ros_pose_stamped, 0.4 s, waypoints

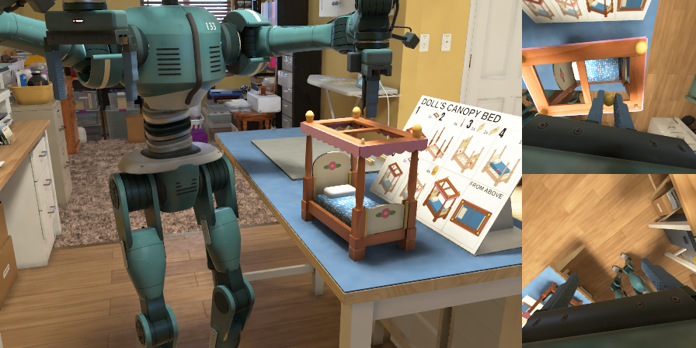R 456 -346 361, 0 0 -100, -72 -70 0, 110. L 572 157 292, 0 2 -100, 84 -54 -1, 18. Base. Camera 1219 -577 462, -77 56 -30, 59 81 -1
right_pose: {position: {x: 0.4558, y: -0.3462, z: 0.3608}, orientation: {x: 0.921, y: -0.390, z: 0.000, w: 0.000}}
right_gripper: {position: 0.1100}
left_pose: {position: {x: 0.5722, y: 0.1571, z: 0.2922}, orientation: {x: -0.877, y: -0.481, z: -0.002, w: 0.008}}
left_gripper: {position: 0.0178}
base: {forward: 0.0000, left: 0.0000, turn_left: 0.000}

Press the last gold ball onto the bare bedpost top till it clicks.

right_pose: {position: {x: 0.4556, y: -0.3465, z: 0.3606}, orientation: {x: 0.921, y: -0.390, z: 0.000, w: 0.000}}
left_pose: {position: {x: 0.6191, y: 0.0945, z: 0.2902}, orientation: {x: -0.862, y: -0.507, z: -0.005, w: 0.005}}
left_gripper: {position: 0.0000}
base: {forward: 0.0000, left: 0.0001, turn_left: 0.000}
